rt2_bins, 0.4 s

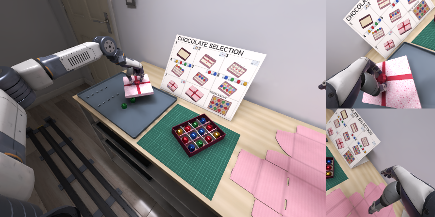R 477 -319 272, 0 0 -100, 100 0 0, 96, tips 15 -12 123, 21 106 124, 4 106 125, -13 107 122, -28 104 102. L 669 311 93, 0 0 -100, -81 59 0, 16, tips 15 -26 124, 15 -69 125, 6 -45 63, -10 -42 56, -22 -41 51. Base. Head 15 44. Camera 129 22 481, 69 19 -70, 26 -96 0

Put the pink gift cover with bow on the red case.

0 128 128 128 128 128 128 0 128 128 128 128 128 128 128 128 128 128 128 128 128 128 128 100 82 128 129 128 71 252 128 128 128 128 128 128 128 128 128 128 128 128 128 128 128 128 128 128 128 128
